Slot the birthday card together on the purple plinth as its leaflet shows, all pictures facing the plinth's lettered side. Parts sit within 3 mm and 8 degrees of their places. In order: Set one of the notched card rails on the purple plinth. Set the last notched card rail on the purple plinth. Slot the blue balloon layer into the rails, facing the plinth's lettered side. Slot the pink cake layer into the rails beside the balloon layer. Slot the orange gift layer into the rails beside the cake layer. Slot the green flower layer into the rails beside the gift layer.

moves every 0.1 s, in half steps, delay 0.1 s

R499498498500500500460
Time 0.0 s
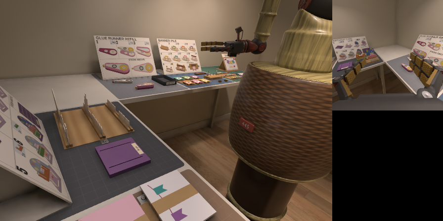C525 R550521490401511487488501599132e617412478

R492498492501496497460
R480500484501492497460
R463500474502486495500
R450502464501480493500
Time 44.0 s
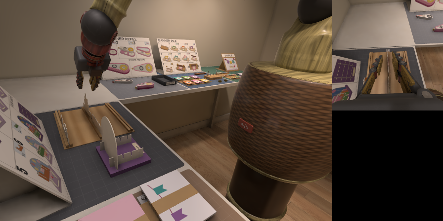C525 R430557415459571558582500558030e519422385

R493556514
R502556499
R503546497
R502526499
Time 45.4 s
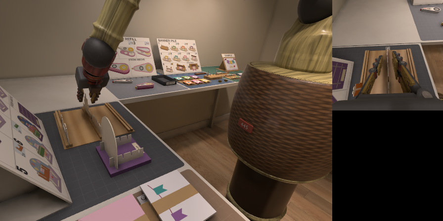C525 R429570417459571557582500558030e514432386

R504512500500500500484
R504528500501500497500
R504538500
R499528498
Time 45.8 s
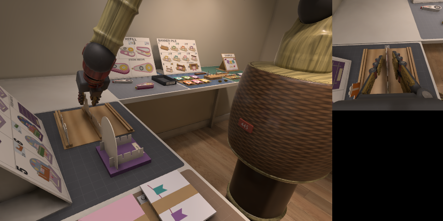C525 R429575417460571558582499558030e512436385

R504516498
hold
hold
R503494501500500500486
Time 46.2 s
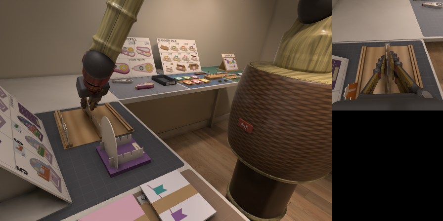C525 R429577417460571558582499558014e512438385

hold
hold
hold
hold
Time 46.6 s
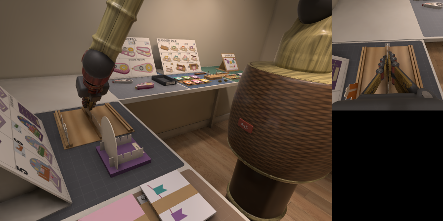C525 R429577417460571558582499558002e512438385

hold
hold
R504496500500500500500
hold
hold
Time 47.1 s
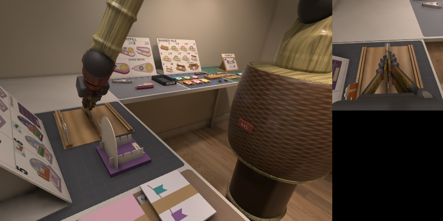C525 R429577417460571558582500558001e512438385

R504478500
R506458500
R517446495
R536450487
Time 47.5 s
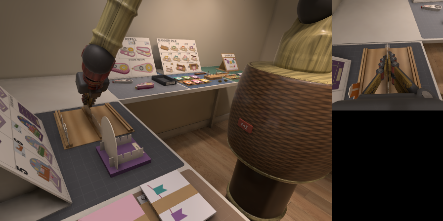C525 R430571417460571558582499558001e514433385

R551454466
R562458446501500502500
R568464428
R569470421
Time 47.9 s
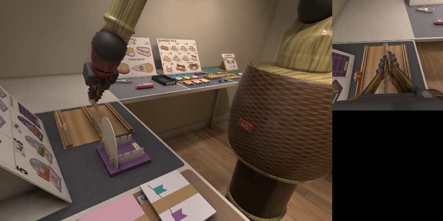C525 R441563407459571557581500558001e521423379

R569476417
R569482417498502501500
R567484416
R567488416498500501500
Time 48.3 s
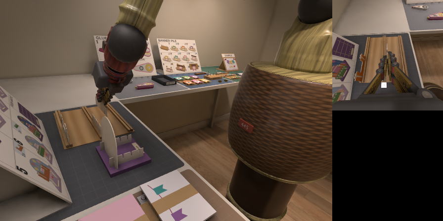C525 R454559391458570557581501558001e529417369

R566492414
R566496414
R563498413
R564504415498500501500
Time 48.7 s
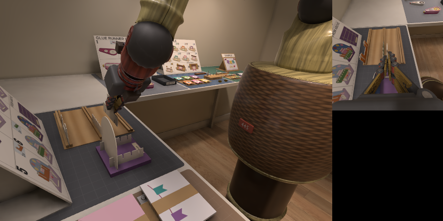C525 R467558373458570557581501558001e537415357

R560512421
R552520428
R537528448
R522530469
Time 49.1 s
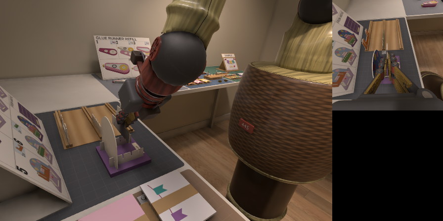C525 R477562358457570557581502558001e542418346

R511520489
R504506500498500501500
R502496504
hold
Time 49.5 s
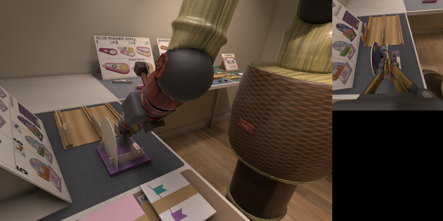C525 R478565357457570557581503558001e542420345

hold
hold
hold
R500498504
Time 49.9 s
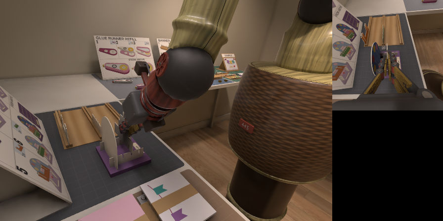C525 R478565357457570557581503558001e542420344

hold
hold
hold
R496502500499502498500
R488508496
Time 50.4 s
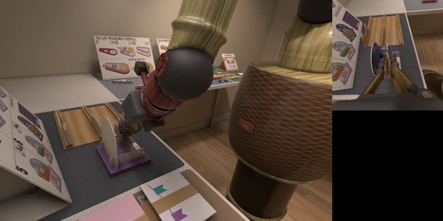C525 R478565357457570557581503558001e541420345

R485514495501502497500
R487514495
R491514495
R496512495
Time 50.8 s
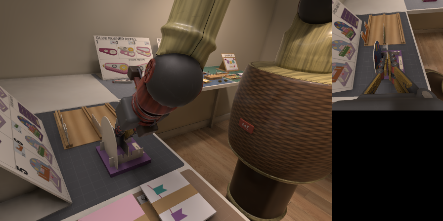C525 R475568355459571558582501557001e539424343

R499514498498498501500
R500512500
R501512502
R502512504
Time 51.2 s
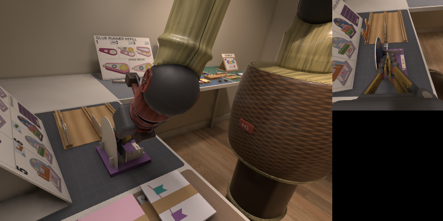C525 R475571355459571557582501558001e538427342

R503514503
R503512503
R503510501
R501506502
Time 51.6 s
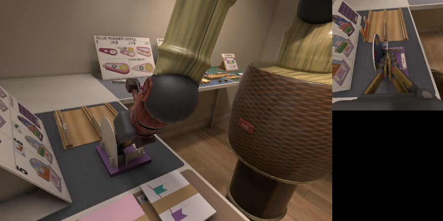C525 R475574355459571557582501558001e537429342

hold
hold
R501500502
R501498502500500500510
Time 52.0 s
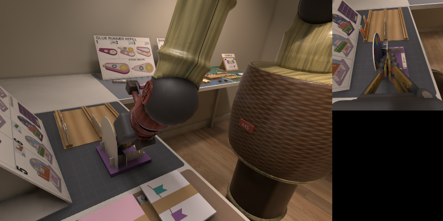C525 R475575355459571557582501558001e537430342

R501498502500500500503
hold
hold
R502496504
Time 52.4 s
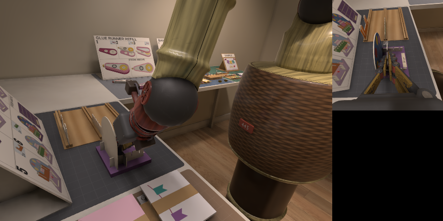C525 R475575354459571557582501558008e537430342

hold
hold
hold
hold
R502482504
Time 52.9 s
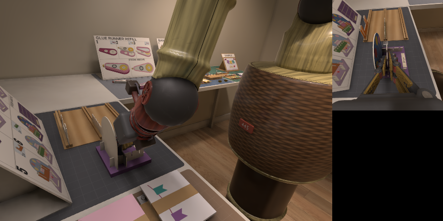C525 R475575355459571557582501558008e537429342

R503466503
R502446504
R503436503
R502424504
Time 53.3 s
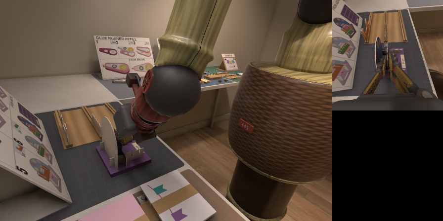C525 R475568355458571557581501558008e540422344

R499420503500502500522
R490422506
R479430513499502498500
R459446521497500497500
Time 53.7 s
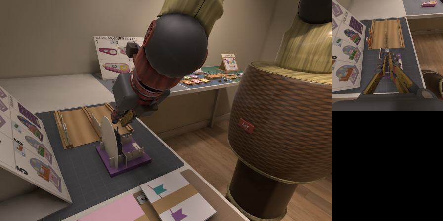C525 R474553355459571557582502558008e544411349

R436460529496500495500
R417482539493500494500
R407498541493500494500
R406514544493500494500
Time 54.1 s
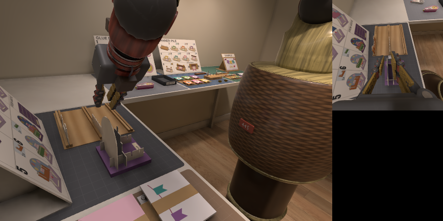C525 R460547361461575554582501557030e538410357

R407524543494500496500
R409534542494498496500
R413540541492498497500
R420550536492498497500
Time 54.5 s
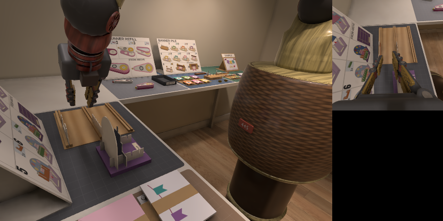C525 R441553369465578551582499557030e527419363

R431558533495500498500
R455564521497498499500
R477562512498498501500
R493554505
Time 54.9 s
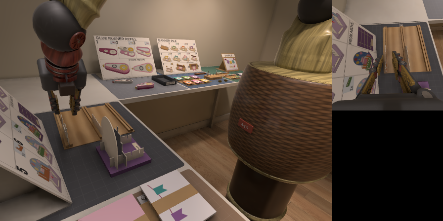C525 R428566375467581549582499558030e518431366

R501544502
R504524498
R504508498
hold
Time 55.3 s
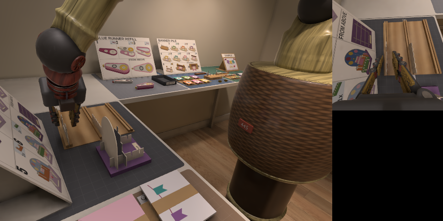C525 R428573375466581548582500558030e516436365

hold
hold
hold
R499516503499500498484
R498532501
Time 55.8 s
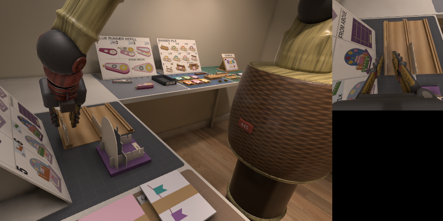C525 R428575375467581548582499558030e516437365

R498540501501500497500
R500530500
R501514502
R503502503498500501500
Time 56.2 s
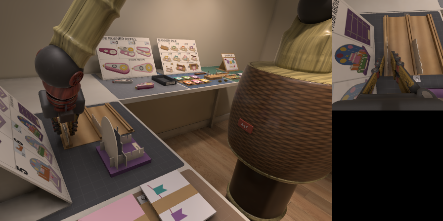C525 R428581375467581549582498558014e514443364

hold
R503496501500500500486
hold
hold
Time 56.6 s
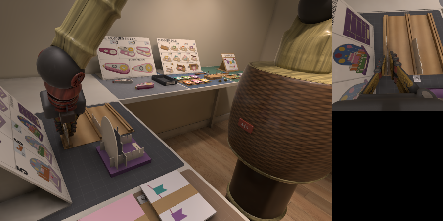C525 R428580375467581548582498558004e514443364

hold
hold
hold
hold
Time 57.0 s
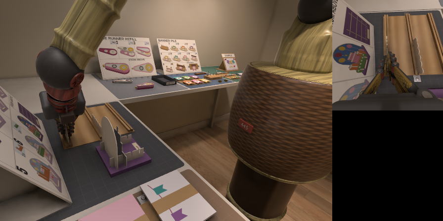C525 R428580374467581548582498558001e514443364

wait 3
R503496503
hold
hold
R503476503
R506456504
R518438512
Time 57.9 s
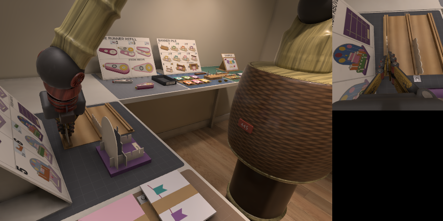C525 R428578375467581548582499558001e515439365

R534436520
R550426527
R563416526
R574412521
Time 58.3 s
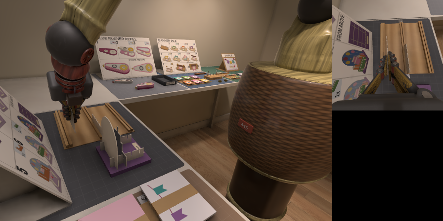C525 R435565378466581548581499558001e522424368

R585420512
R594436497500502500500
R603454483
R606480469498500501500
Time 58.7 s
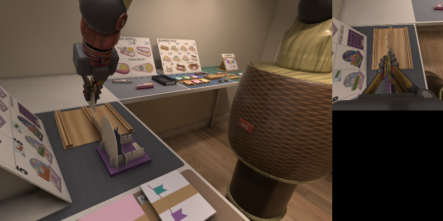C525 R452550379466581548581500558001e535408369

R604502454
R597528446
R585546443500502500500
R573562446498502501500
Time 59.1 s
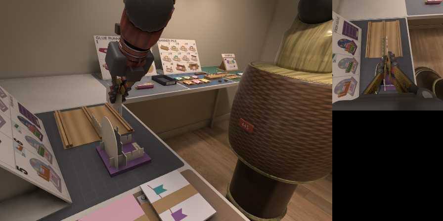C525 R472552370465581547581501558001e543406361

R558568452
R538562467498500501500
R521550483
R511528495
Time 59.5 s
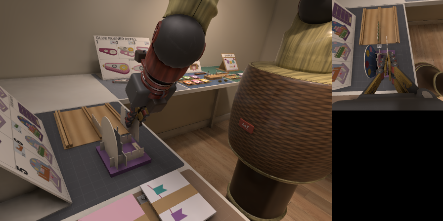C525 R482565361465581548582502558001e542415353

hold
R501496502
hold
hold
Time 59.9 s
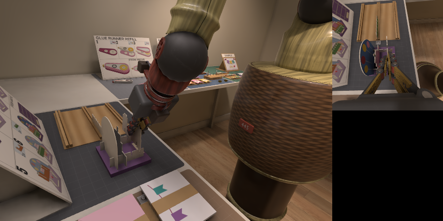C525 R483568361465581547582502558001e542415352

hold
R501498502
hold
R501498502
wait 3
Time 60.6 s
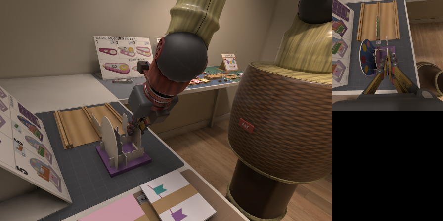C525 R483568360465581547582502558001e542416352

R496504500500498500500
R490510498
R487514495
R487512495
R491514495
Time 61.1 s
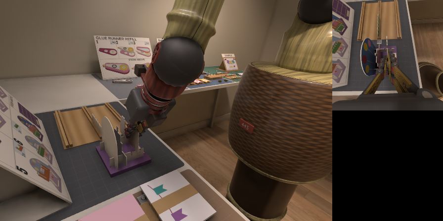C525 R481571359465581547581501558001e540419351

R495514498
R499512498
R500512500
R501512502
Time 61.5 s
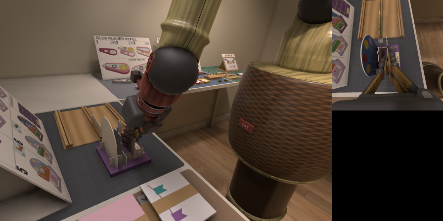C525 R479574358465581547581502558001e539422350

R501514502
R501512502
R503512501
R503510503
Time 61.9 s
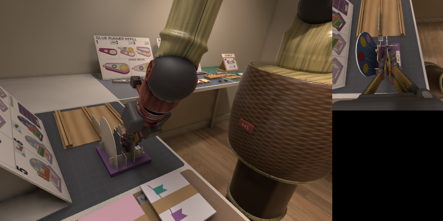C525 R479577358465581547581502558001e538424349

R502508504
hold
hold
R501500502
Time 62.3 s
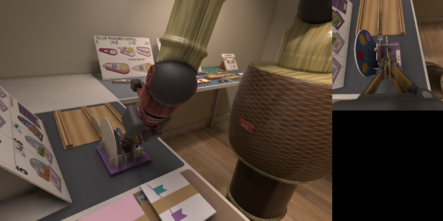C525 R480578358465581547581502558001e537425349

R501498502499500498510
R501496502500500500503
R502498504498500501500
hold
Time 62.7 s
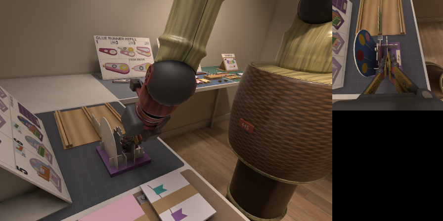C525 R479578358465581547581501558002e537425349

hold
hold
hold
R501496502
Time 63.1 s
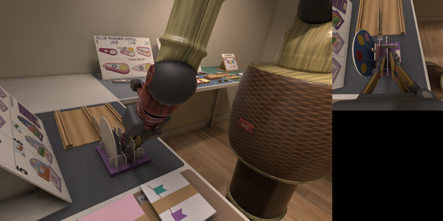C525 R480578358465581546581502558009e537425349

hold
hold
R503482503
R503466503
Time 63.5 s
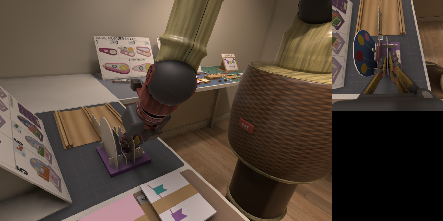C525 R480577358465581547581502558008e538424349

R503448503
R504438505500500500522
R502428504
R500424504
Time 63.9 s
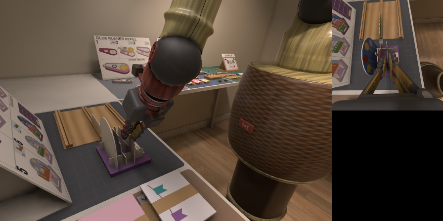C525 R480566358464581546581502559008e542415352

R499432518
R497448534499500498500
R477468553498500496500
R450484567496500495500
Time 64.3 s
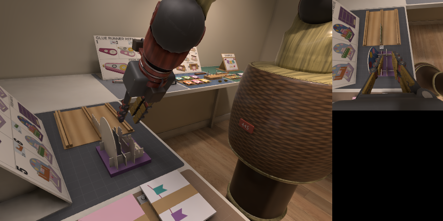C525 R478555364465582545581502559030e545406359

R429504573496502495500
R419518575496502495500
R415530572496500495500
R418538569495500498500
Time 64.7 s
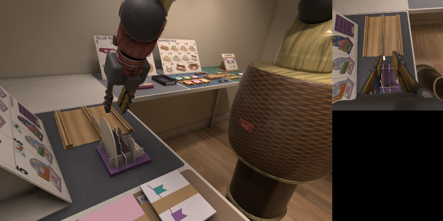C525 R463559378469585543581500558030e535410369

R424546562495500498500
R434552554
R452552535497498499500
R474544520
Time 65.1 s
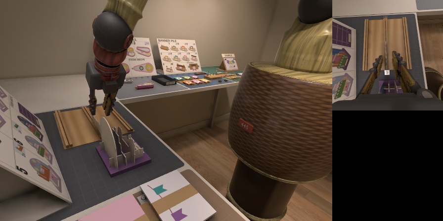C525 R449569389471587541582500558030e524420376

R490524506
R501508502
hold
hold
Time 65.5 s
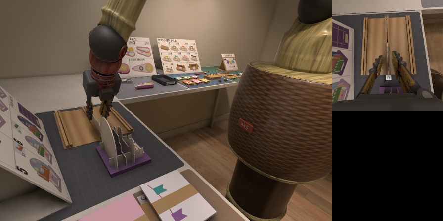C525 R448573390471587540581500558030e522423376

hold
hold
R502514499499502498484
R503530497501502497500
R506538498
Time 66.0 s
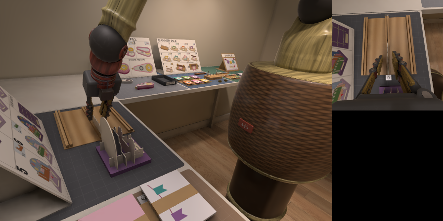C525 R447575390471587540582500558030e521426376

R504532498
R503516501
hold
hold
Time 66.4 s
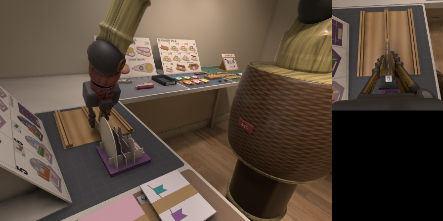C525 R448581389472587541582499558014e519430375

R503496501499500498486
hold
hold
hold
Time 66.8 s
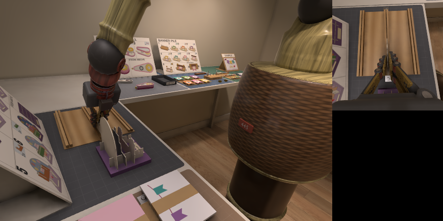C525 R448580389473587541582498558002e519430375

hold
hold
hold
hold
